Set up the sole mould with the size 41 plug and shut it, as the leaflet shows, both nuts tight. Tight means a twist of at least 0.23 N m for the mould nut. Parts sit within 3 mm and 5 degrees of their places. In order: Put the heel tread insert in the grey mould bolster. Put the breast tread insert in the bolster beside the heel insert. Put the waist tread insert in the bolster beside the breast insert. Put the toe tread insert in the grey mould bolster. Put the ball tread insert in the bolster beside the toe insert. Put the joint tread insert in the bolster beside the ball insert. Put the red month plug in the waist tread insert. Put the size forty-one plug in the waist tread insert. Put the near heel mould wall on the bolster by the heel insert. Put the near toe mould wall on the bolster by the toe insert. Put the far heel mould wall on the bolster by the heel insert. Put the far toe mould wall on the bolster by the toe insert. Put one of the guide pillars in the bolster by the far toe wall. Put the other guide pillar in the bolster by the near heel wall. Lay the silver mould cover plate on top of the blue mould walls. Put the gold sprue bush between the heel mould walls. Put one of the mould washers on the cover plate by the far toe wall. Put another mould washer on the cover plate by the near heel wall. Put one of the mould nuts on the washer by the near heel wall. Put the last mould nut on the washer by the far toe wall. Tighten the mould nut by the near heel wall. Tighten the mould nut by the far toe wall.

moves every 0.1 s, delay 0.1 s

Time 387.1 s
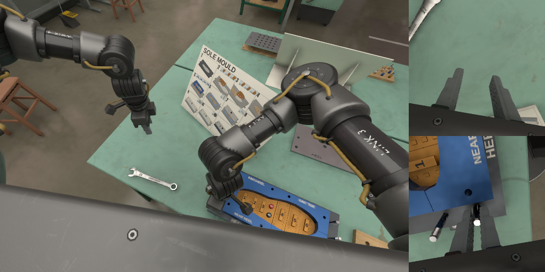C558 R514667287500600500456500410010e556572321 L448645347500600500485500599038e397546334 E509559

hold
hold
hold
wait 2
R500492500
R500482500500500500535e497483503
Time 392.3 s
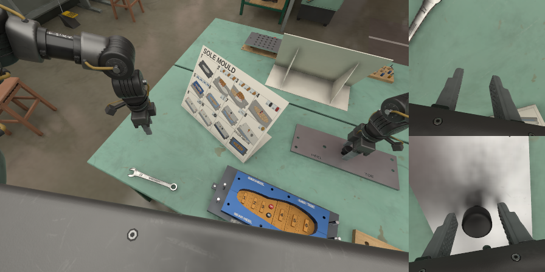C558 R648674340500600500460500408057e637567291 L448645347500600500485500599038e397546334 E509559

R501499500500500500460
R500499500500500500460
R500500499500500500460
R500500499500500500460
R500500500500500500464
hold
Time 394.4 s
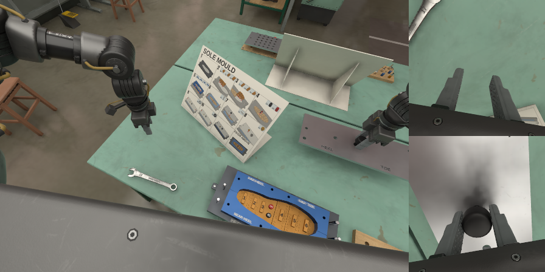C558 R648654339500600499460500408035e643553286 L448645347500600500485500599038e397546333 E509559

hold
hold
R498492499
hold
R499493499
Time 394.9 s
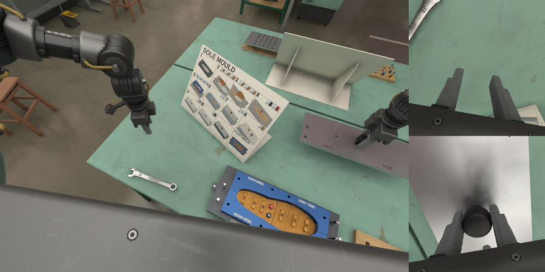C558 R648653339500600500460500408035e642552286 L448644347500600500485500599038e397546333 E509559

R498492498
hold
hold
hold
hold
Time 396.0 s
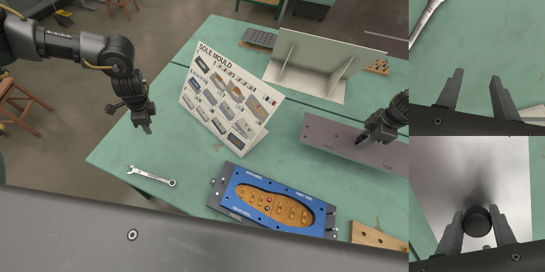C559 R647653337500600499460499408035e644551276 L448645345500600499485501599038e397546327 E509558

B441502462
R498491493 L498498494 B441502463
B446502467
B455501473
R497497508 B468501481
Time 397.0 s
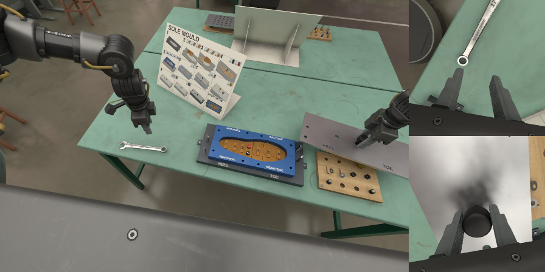C558 R647653339500600500460500408035e642551286 L448644347500600500485500599038e397546333 E509559

hold
hold
hold
hold
hold
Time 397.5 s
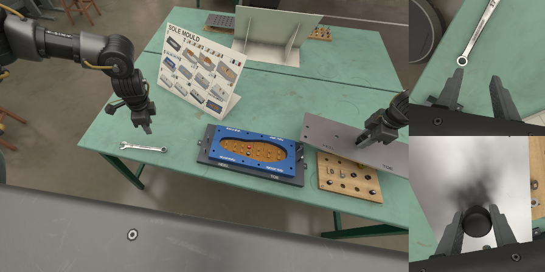C558 R647653339500600500460500408035e642551286 L448644347500600500485500599038e396546334 E509559

R495491498
R490488496
R481485494500499500500
R472482493500498500500
R461479491500497500500
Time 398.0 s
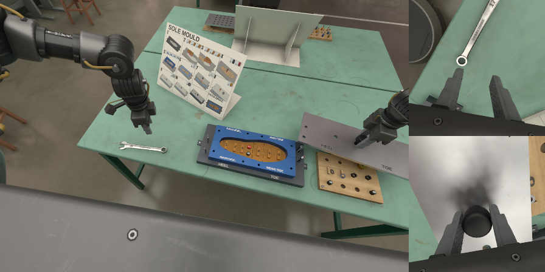C558 R643651338500600500460500408035e644549284 L448644347500600500485500599038e396546333 E509559

R453476490500497501500
R447478487500497501500
R445480487500497501500e498488503
R443483486500496500500e493492510 Le500500499
R443486487500496500500e491491513
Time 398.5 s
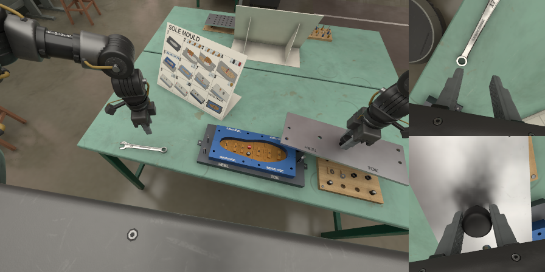C558 R622644333500600500463500407035e644546284 L448645347500600500485500599038e397546333 E509559

R442490487500496500500e486495518
R443493486500496501500e484496520
R443496486500495501500
R443498486500495501500
R443501486500496500500
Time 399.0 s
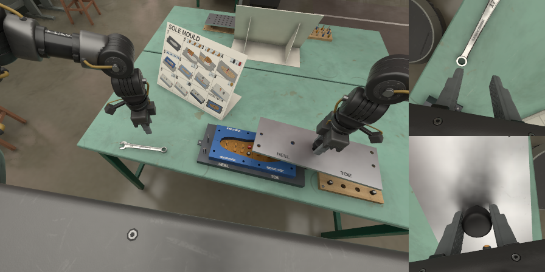C558 R594641326500600500468501405035e637545293 L448644347500600500485500599038e397546333 E509559

R444502486499496500500
R445502487500496500500
R447501487500496501500e462508530
R454500489500497501500e463506525
R464499491500497501500e468503519
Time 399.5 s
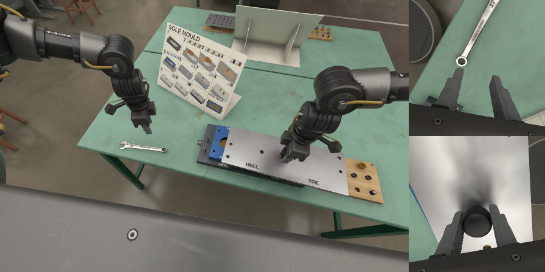C558 R567645319500600500473501404035e620550308 L448644347500600500485500599038e397546333 E509559

R476498493500498500500e477496514
R486496495e486495508
R494495497
R498494499
hold
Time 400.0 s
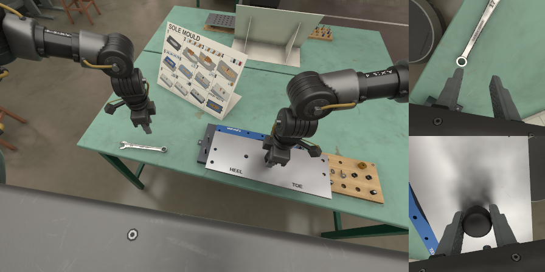C558 R556646316500600500476500403035e610550314 L448644347500600500485500599038e397545333 E509559

hold
R499494499
R498494501
R497495505
R496496512
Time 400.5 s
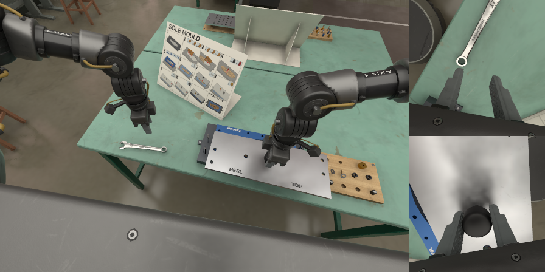C558 R555646317500600500476500403035e609550314 L448644347500600500485500599038e397545333 E509559

R494498521
R491499529
R489500535
R489499535501500499500
R490498531
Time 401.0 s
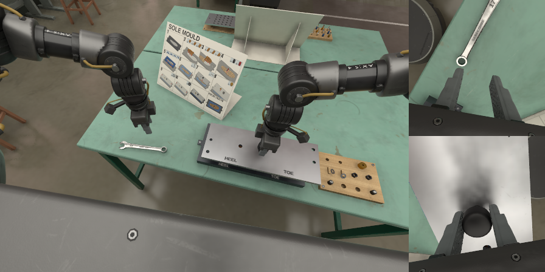C558 R551649332501600499476500403035e602552317 L448644347500600500485500599038e397545333 E509559

R493500520
R497503509
R500505502
R500503500
R499500499
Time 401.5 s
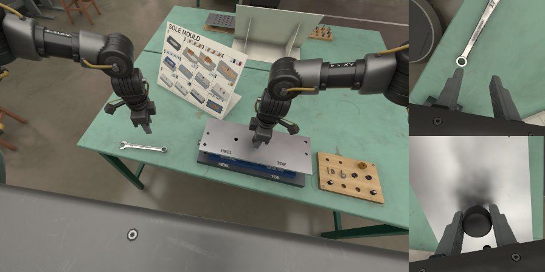C558 R549652338501600500476500403035e599554318 L448644347500600500485500599038e397545333 E509559

hold
hold
hold
hold
hold
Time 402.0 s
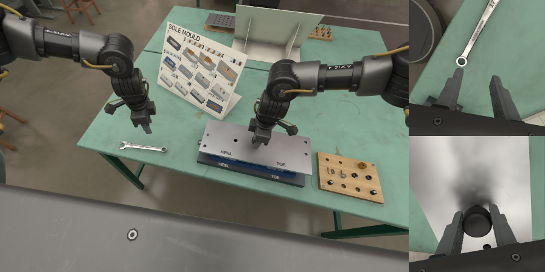C558 R549653338501600500476500403035e598556318 L448644347500600500485500599038e397545333 E509559

hold
R500494499
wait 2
R500487499
R500479499
R500473498500500500500e503479500
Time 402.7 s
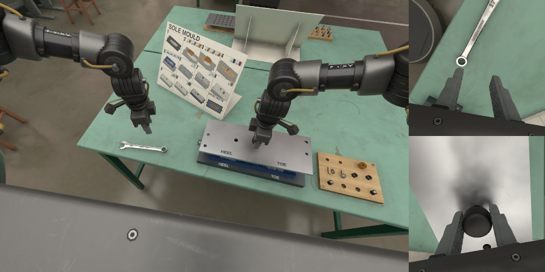C558 R550651338501600500476500403035e599554318 L448644347500600500485500599038e397545333 E509559

R500473495
R502480490
R504489485
R505495482500500501500
R505496481
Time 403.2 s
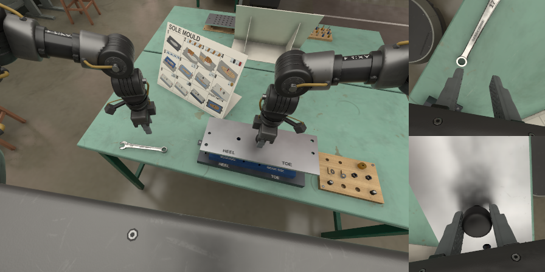C558 R551645333501600500476500403035e603550317 L448644347500600500485500599038e397546333 E509559

R504496481
R505495481
R504495481
R505495481500500501500
R504496481
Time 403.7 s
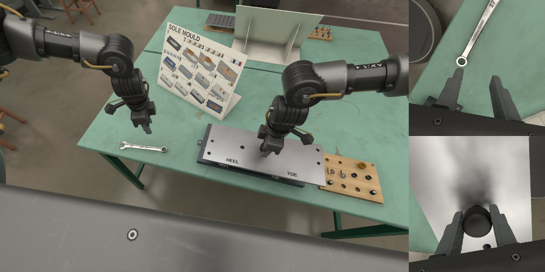C558 R554646324500600500476500403035e608551315 L448644347500600500485500599038e397546333 E509559

R505496481
R504495483
R503495485e505498497 Le500499500
R501494491e503498499 Le500499501
Re501497499 Le500499500
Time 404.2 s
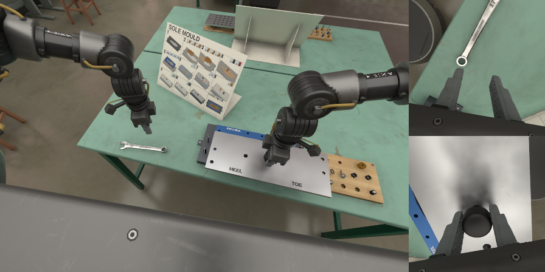C558 R556647317499600500476500403035e611552313 L448644347500600500485500599038e397546333 E509559

Re501492499
hold
hold
R498495502
R497496507
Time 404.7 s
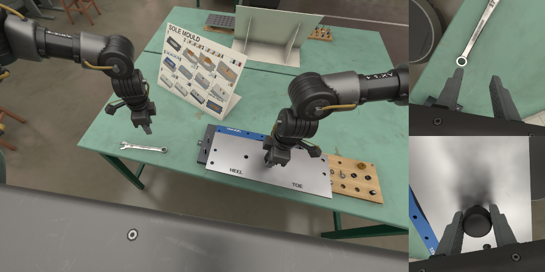C558 R556647317499600500476500403035e611552313 L448645347500600500485500599038e397546333 E509559

R494497517501500501500
R492498525e490499505
R489499533e484500508
R489500535e480499510
R489499533e483499508
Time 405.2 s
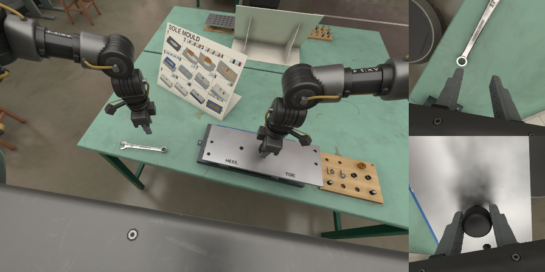C558 R552649328499600500476500403035e607553315 L448644347500600500485500599038e397546333 E509559

R492499526e486500506 Le500499500
R495501515e492502503
R498504505e495504502
R500505499e498504501
R500502499e498502501
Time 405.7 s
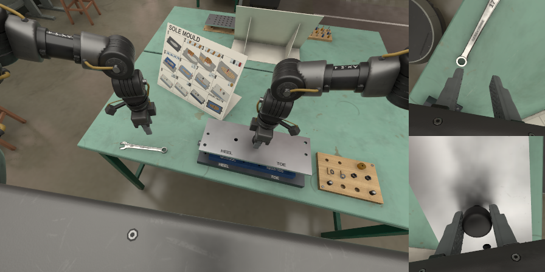C558 R549653338498600500476500403035e601556318 L448644347500600500485500599038e397546333 E509559

Re499500500
hold
hold
hold
R500487499
R500479499
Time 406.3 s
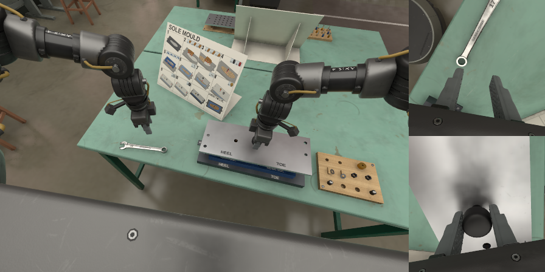C558 R549654338498600500476500403035e600557318 L448644347500600500485500599038e397546333 E509559

R500472498
R500472495
R501481490e506488498
R503490485501499501500e510490496
R506496481
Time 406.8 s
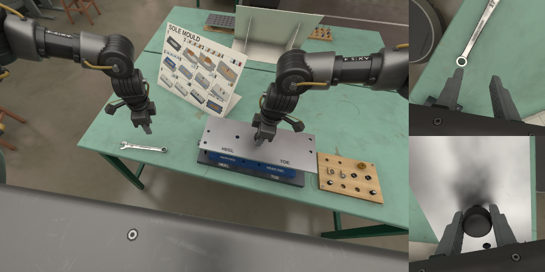C558 R550646336498600501476500403035e603551317 L448645347500600500485500599038e397546333 E509559

R506496481
R505494481
R504495481500500501500
R504495481
R504495481
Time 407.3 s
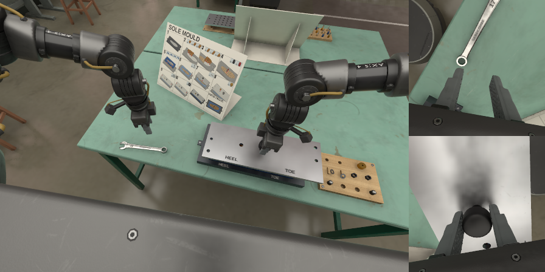C558 R553646327497600502476501403035e608551315 L448645347500600500485500599038e397546333 E509559

R505495482
R504496481
R504496483
R504495485
R502494491
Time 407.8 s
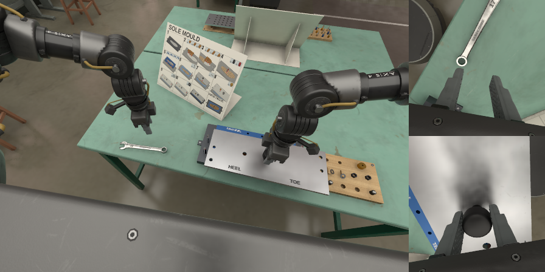C558 R555647318496600501476500403035e613553312 L448645347500600500485500599038e397546333 E509559

hold
hold
R499495500500500501500
hold
R500494499
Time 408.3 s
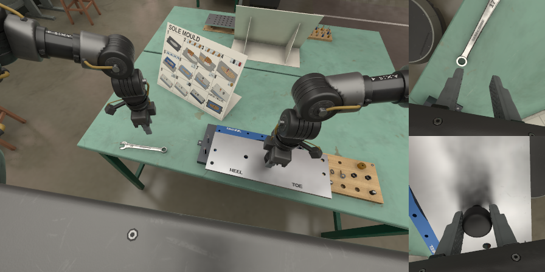C558 R556647317496600501476500403035e613553312 L448645347500600500485500599038e397546333 E509559

hold
R499494501
R498495505
R495496512
R493498520
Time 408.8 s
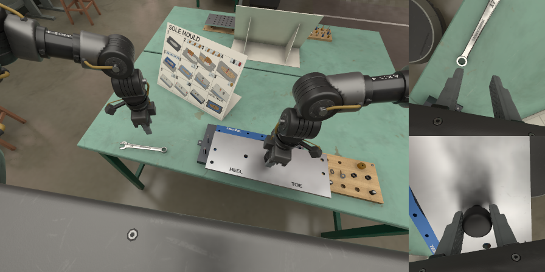C558 R556647318496600501476500403035e613553312 L448645347500600500485500599038e397546333 E509559

R490499529
R489500535e481499510
R489499536e479499511
R490498531e482498509
R493499521e487502506
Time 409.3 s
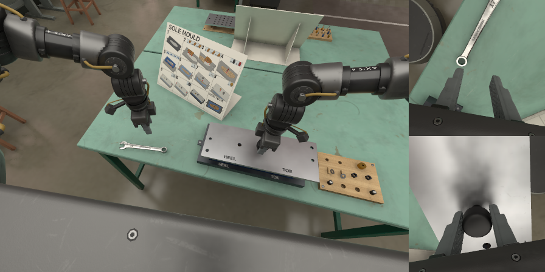C558 R551649332496600500476499403035e606554315 L448644347500600500485500599038e397546333 E509559

R497503510e493504503
R500505501e497506501
R501503498e498503501
R499500498e498501501
Re498501501
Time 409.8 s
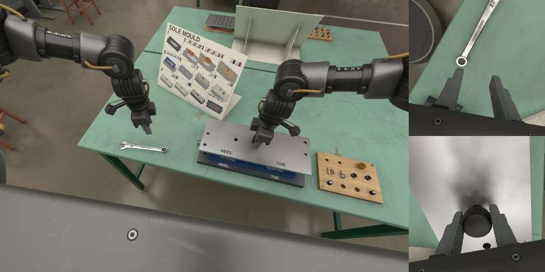C558 R549653338496600501476500403035e602556317 L448645347500600500485500599038e397546333 E509559

hold
R500500499500500500500
hold
R500498499
R500492499
R500484498
R500475498
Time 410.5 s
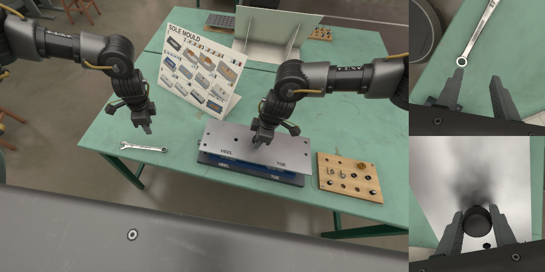C558 R550652338496600501476500403035e603556317 L448645347500600500485500599038e397546333 E509559

R500471496e504477500
R501479490
R504489485
R505495481
R506496482
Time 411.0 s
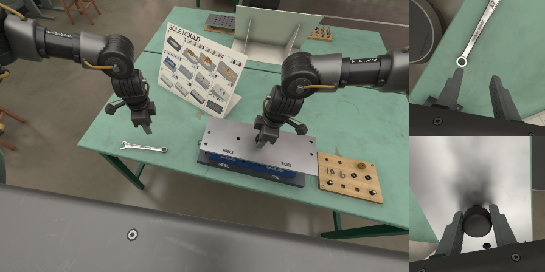C558 R551646333496600502476501403035e606551315 L448645347500600500485500599038e397546333 E509559

R505496481
R504495481
R504495480
R504495481
R505496481
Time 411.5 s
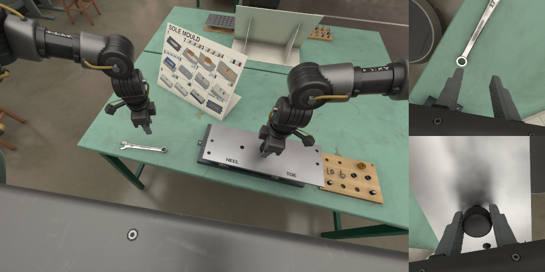C558 R554646324496600502476501403035e611552313 L448645347500600500485500599038e397546333 E509559

R505495482
R505495483
R503495485
R501495490
hold
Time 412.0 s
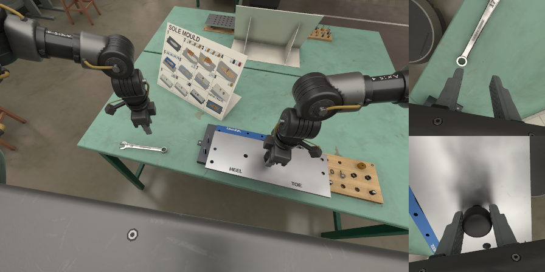C558 R556647317496600502476501403035e614553312 L448645347500600500485500599038e397546333 E509559

hold
hold
hold
R499495503
R497496508
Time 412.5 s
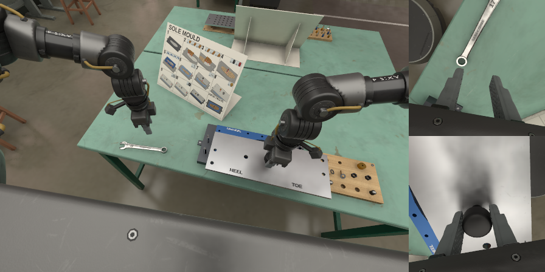C558 R556647317496600501476500403035e614553312 L448645347500600500485500599038e397546333 E509559

R494497517
R492498524
R489499532e483498509
R488499535e481498510
R489499532e482498509
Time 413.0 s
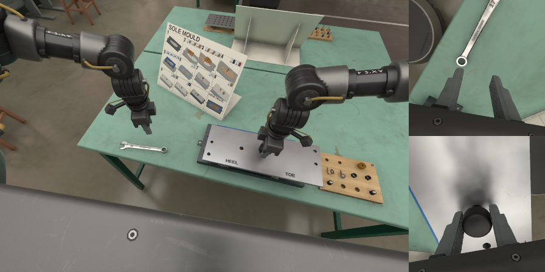C558 R552649328496600501476500403035e609554314 L448644347500600500485500599038e397546333 E509559

R492499526e485501507
R496501514e491503504
R498504505e495505502
R500504499e496504502
R500502499e498501501
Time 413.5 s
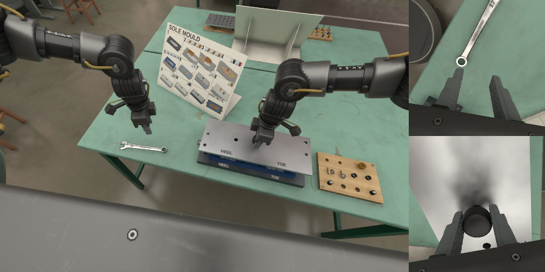C558 R549653337496600501476500403035e603556317 L448644347500600500485500599038e397546333 E509559

Re498500501
hold
hold
R500500499
R500505499
R500508498
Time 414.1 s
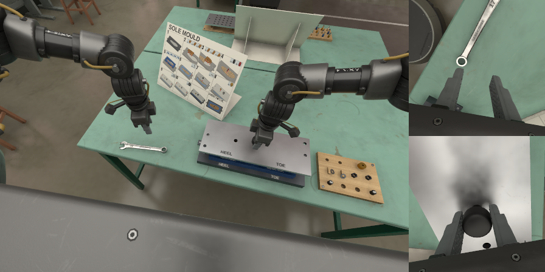C558 R549655338496600501476500403035e602559317 L448644347500600500485500599038e397546333 E509559

R499505499
R499501499
hold
hold
R500499499500500500515
